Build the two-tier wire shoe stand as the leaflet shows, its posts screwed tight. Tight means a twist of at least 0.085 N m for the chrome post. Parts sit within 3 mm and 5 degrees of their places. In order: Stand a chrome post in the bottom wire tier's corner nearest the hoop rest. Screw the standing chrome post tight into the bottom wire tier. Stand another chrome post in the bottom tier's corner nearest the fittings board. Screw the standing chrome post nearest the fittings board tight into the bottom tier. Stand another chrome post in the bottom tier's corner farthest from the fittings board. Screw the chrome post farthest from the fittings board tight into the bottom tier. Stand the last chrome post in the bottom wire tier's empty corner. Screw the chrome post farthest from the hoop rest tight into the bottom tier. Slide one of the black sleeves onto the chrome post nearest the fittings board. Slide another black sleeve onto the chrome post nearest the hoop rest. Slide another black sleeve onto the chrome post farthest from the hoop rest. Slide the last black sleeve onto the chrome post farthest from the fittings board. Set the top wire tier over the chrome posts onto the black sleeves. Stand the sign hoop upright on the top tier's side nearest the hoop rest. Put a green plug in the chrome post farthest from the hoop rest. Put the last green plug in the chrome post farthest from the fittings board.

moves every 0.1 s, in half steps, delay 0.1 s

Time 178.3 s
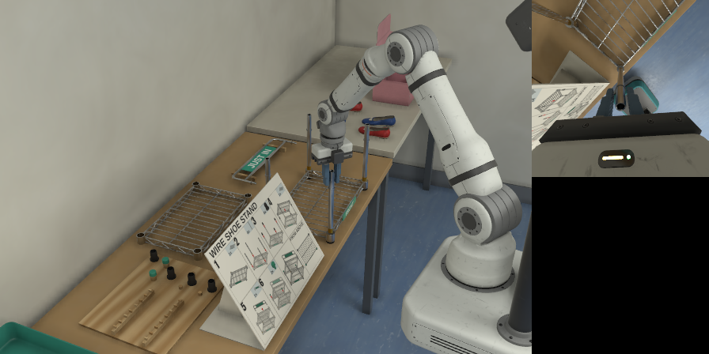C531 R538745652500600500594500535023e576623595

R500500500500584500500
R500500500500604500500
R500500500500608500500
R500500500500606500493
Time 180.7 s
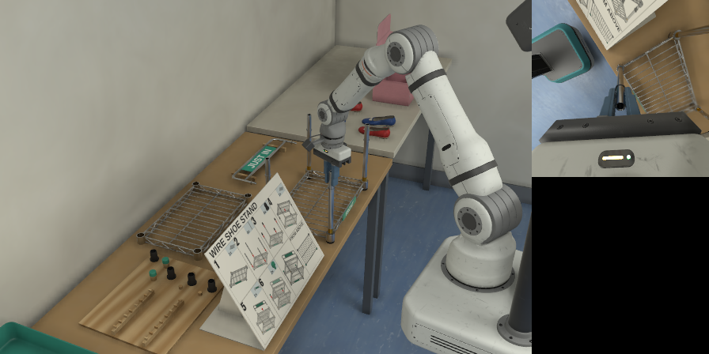C531 R538745652500600500447500585016e576623595

R501502503500606500500
R499502502502608501500
R499502502502608501500
R501502503502606501500
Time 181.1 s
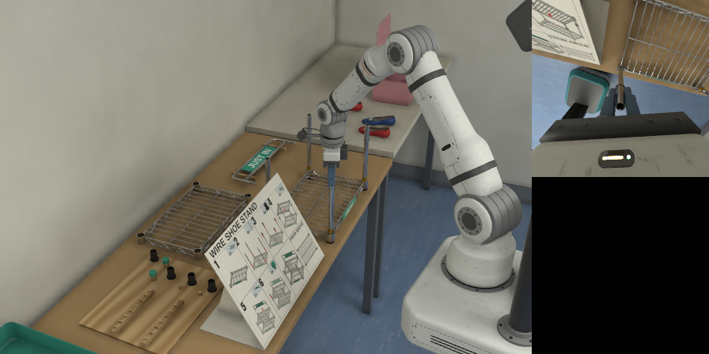C531 R538746652500600500522500598016e576623595

R502502501500600500500
R500502500500564500500
R500502500500524500500
hold
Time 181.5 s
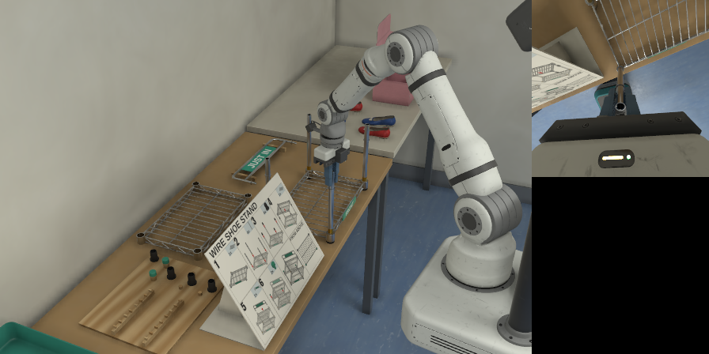C531 R538746652500600500571500570016e576623595

hold
R500500500500496500510
R500500500500486500508
R500500500500450500500
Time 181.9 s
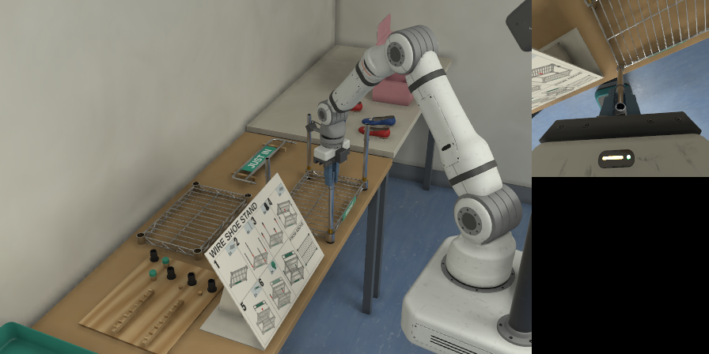C531 R538746652500600500570500571021e576623595

R500500500500412500500
R500500500500394500500
R500500500500390500500
R500500500500390500500
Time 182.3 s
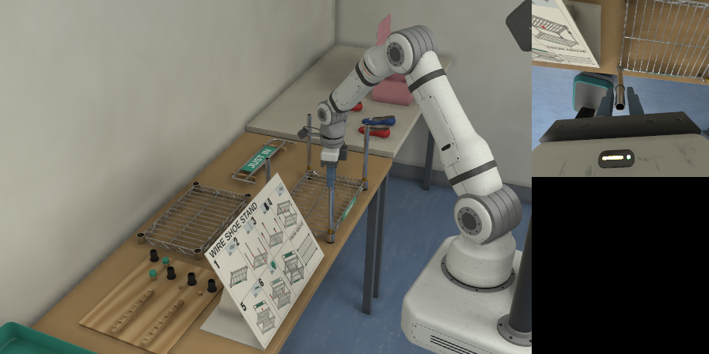C531 R538746652500600500515500599024e576623595

R500500500500390500500
R500500500500390500500
R501500498500392500500
R501500498500392500500
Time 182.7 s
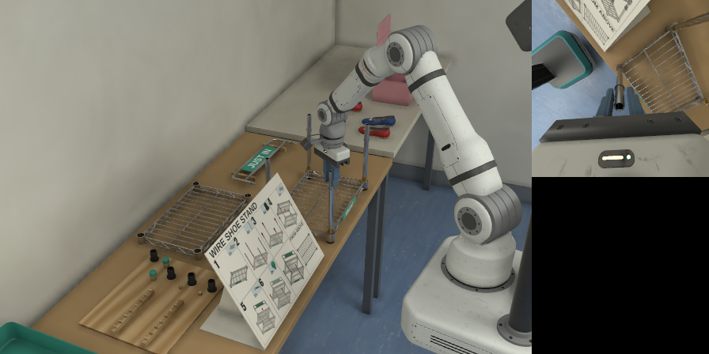C531 R538746652500600500439500580024e576623595

R500498500500390500500
R500498500500390500500
R502500501500390500500
R502500501500390500500
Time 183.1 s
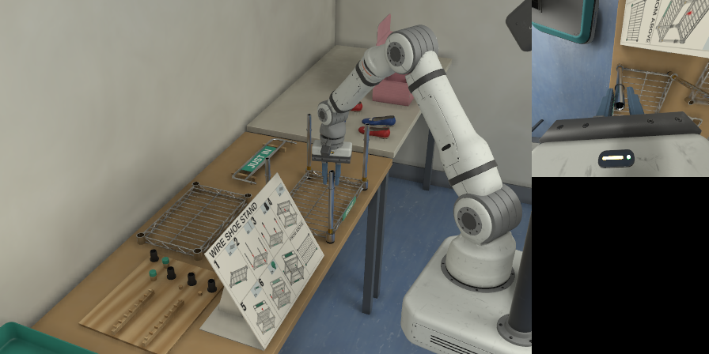C531 R538746652500600500401500512024e576623595

R500500500501390498500
R500500500501390498500
R500500500500390500500
R500500500498392499500
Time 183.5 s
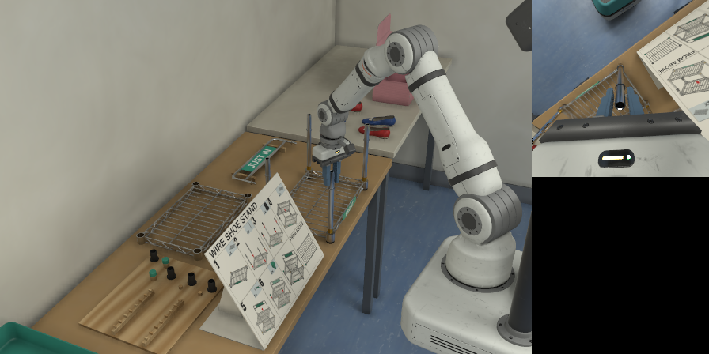C531 R538746652500600500423500437024e576623595

R500500500500392500500
R500500500500390500500
R501498498500390500500
R501498498501390498500
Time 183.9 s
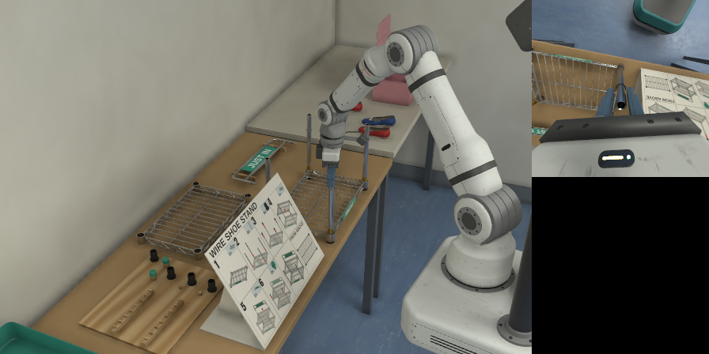C531 R538746652500600500491500400024e576623595

R500500500501390498500
R500500500500390500500
R500500500500390500500
R500498500500392500500
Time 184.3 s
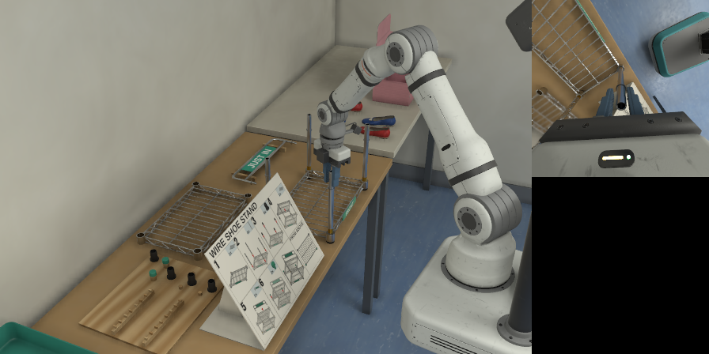C531 R538746652500600500566500425024e576623595

R500500500500398500500
R500500500500434500500
hold
hold
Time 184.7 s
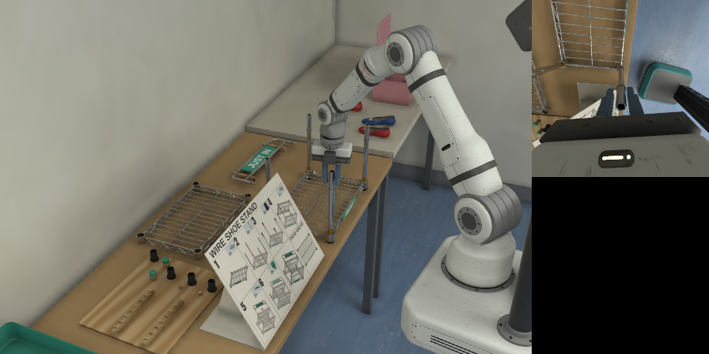C531 R538746652500600500597500474024e576623595

hold
R500500500500504500476
R500500500500514500500
R500500500500548500500
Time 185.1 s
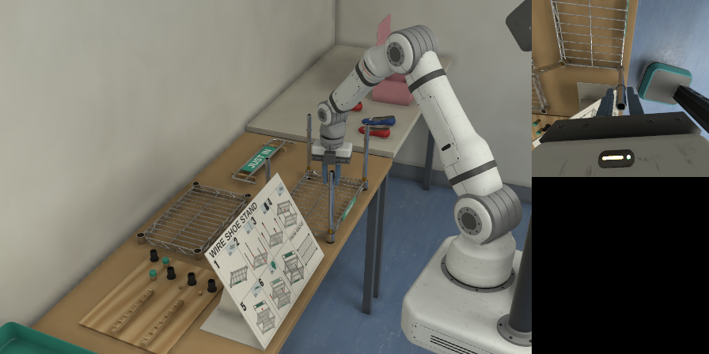C531 R538746652500600500596500472024e576623595

R500500500500586500500
R500500500500606500500
R500500500500608500500
R499500502500608500500
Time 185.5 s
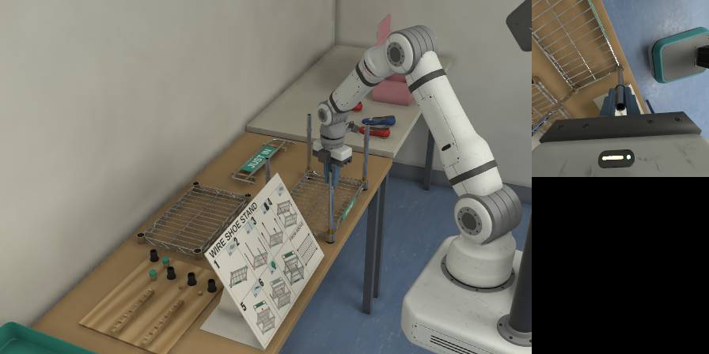C531 R539746652500600500562500421015e576623595

R499500502502610501500
R499500502502610501500
R499500502502608501500
R499500502502608501500
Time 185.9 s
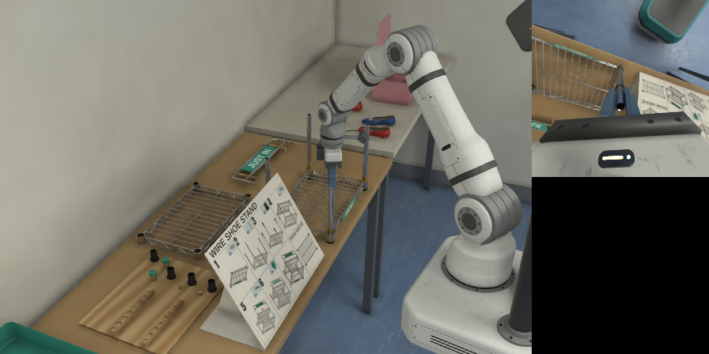C531 R539746652500600500487500401015e576623595

R499500502502610501500
R499500502502610501500
R499500502502608501500
R499500502502608501500
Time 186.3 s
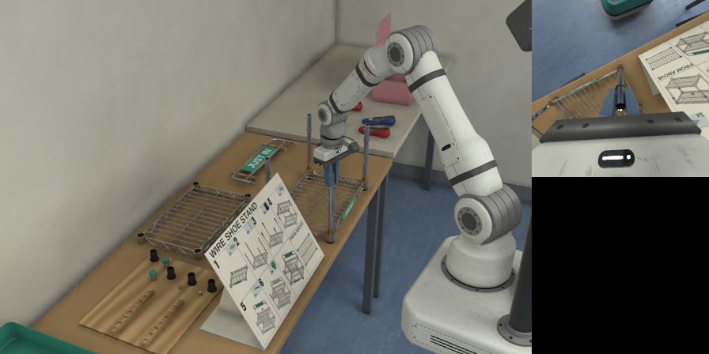C531 R539746652500600500420500440015e576623595

R499500502502608501500
R499500502500610500500
R499500502500610500500
R499500502500608500500
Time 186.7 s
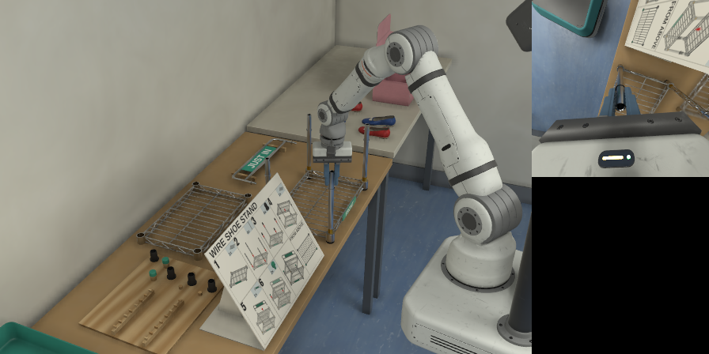C531 R538746652500600500401500515015e576623595

R501500503502608501500
R501500503502610501500
R501500503500606500500
R501500503500584500500
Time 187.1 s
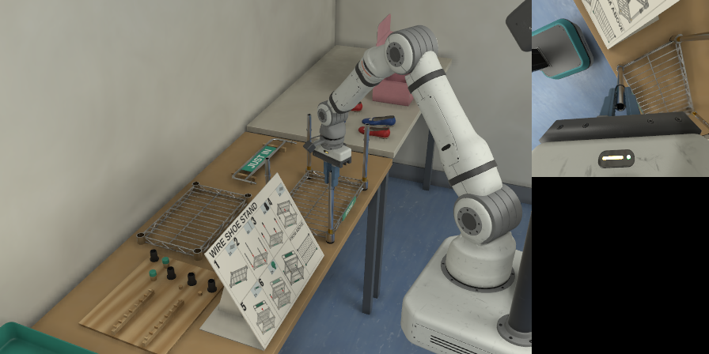C531 R538746652500600500442500581015e576623595

R501500503500560500500
R501500503500532500500
hold
hold
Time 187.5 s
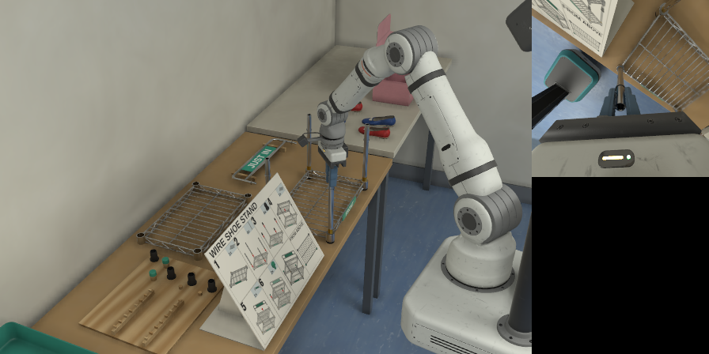C531 R538746652500600500475500597015e576623595

R501500503502516501500
R501500503502534501500
R501500503500546500500
R501500503500544500500
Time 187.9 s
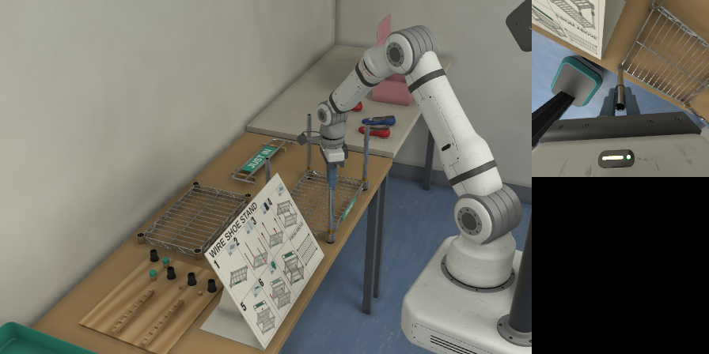C531 R538746652500600500491500600015e576623595

R502500501502528501500
R502500501502512501500
hold
hold
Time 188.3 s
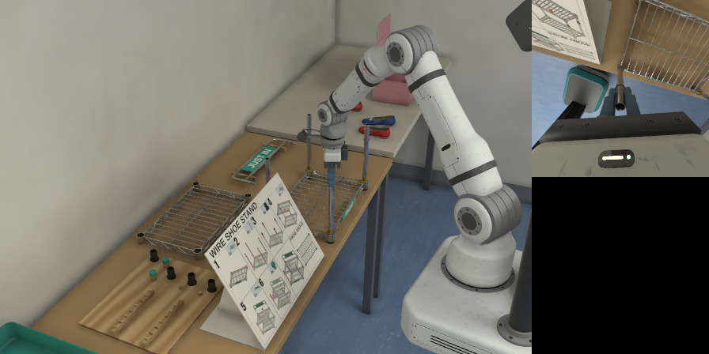C531 R538746652500600500509500600016e576623595

R499500502500518500500
R499500502500534500500
R499500502500526500500
hold
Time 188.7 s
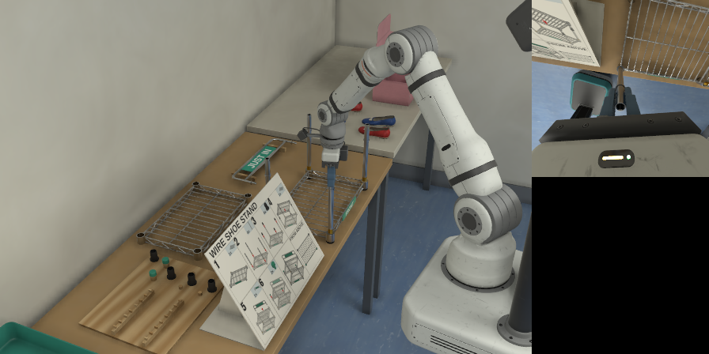C531 R538746652500600499523500597016e576623595

hold
R499500502502508501500
R500500500502518501500
R499500502500532500500
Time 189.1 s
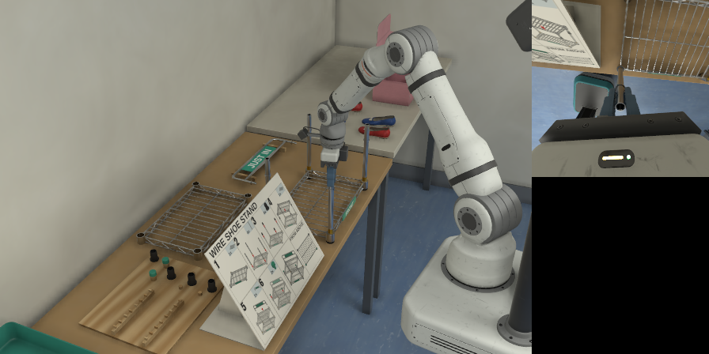C531 R538746652500600500528500596015e576623595

R502498501500540500500
R502498501500530500500
hold
hold
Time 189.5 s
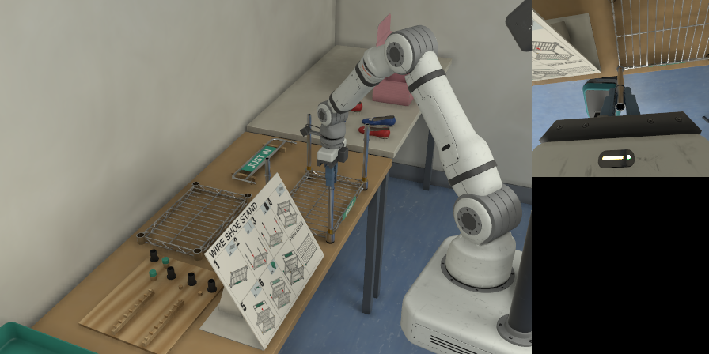C531 R538746652500600500548500588015e576623595

R500498500500500500523
hold
hold
R500500500
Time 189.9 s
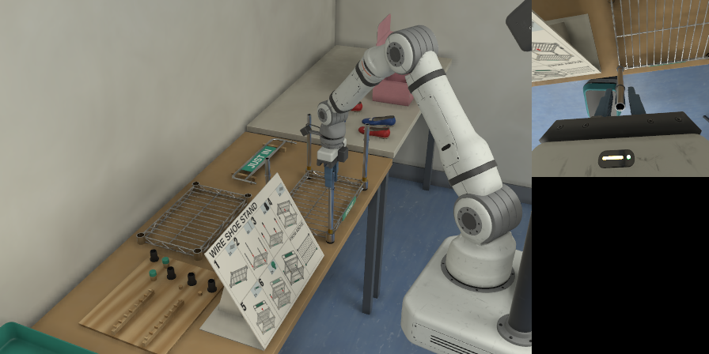C531 R538746652500600500548500588032e576623595

hold
hold
R500496500
R500476500
R501450498
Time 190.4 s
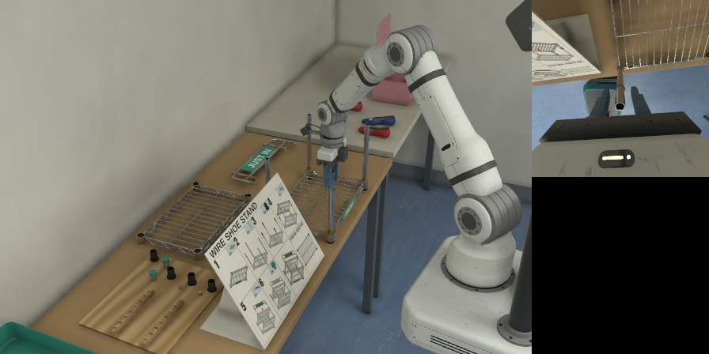C531 R538745652500600499548501588038e576623595

R499424495500496500500
R493414484498490499500
R481432466497474498500
R469458447492458498500
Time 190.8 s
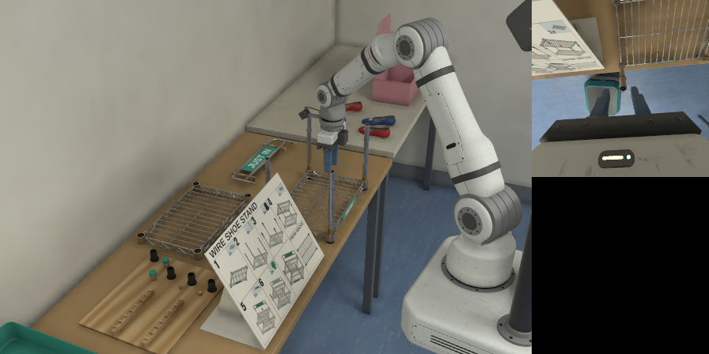C531 R537730650500600499543501590038e580617589

R463476437492452498500
R463482437492450498500
R466484436492450498500
R465484438491450499500
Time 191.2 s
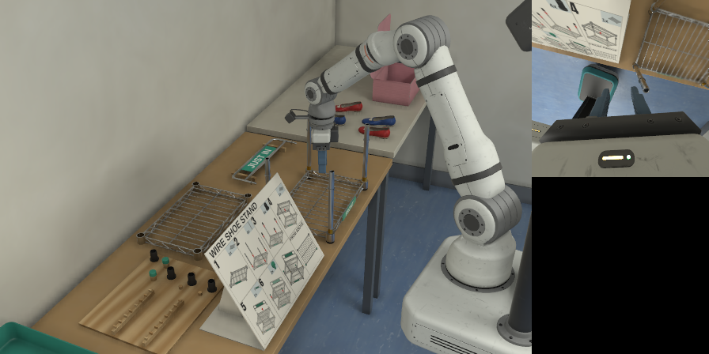C531 R530724637503600494509505599038e578614581

R464484439491450499500
R465484438491450499500
R465484438491450499500
R464484439491452499500
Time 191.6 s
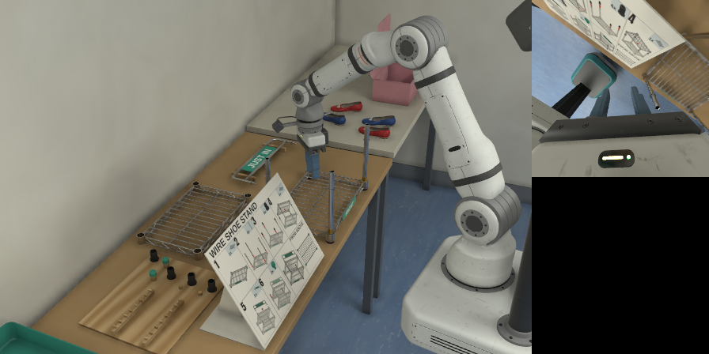C531 R522721624507599490472511595038e576612576

R466484443492454502500
R470484448492458502500
R476488458493466500500
R482492471496476500500
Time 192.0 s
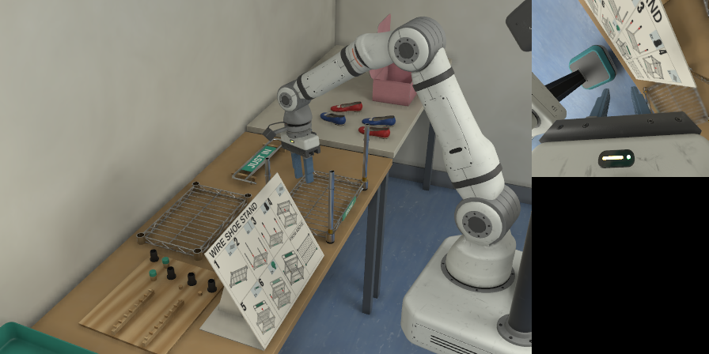C531 R515718612510599487443516581038e573611571

R490496485497486501500
hold
hold
hold
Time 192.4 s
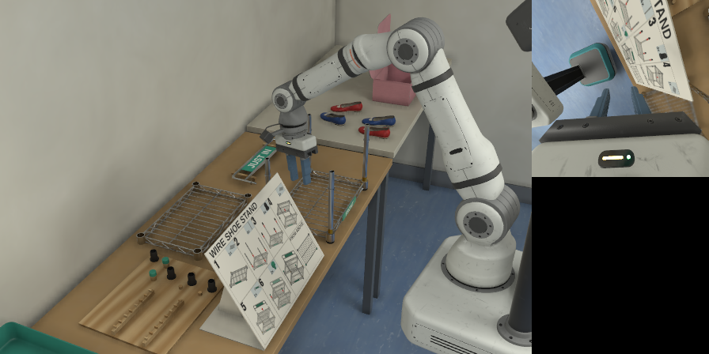C531 R514717609511599487436517575038e572611569

hold
B504500497
B512500491
B520500483
B527499473
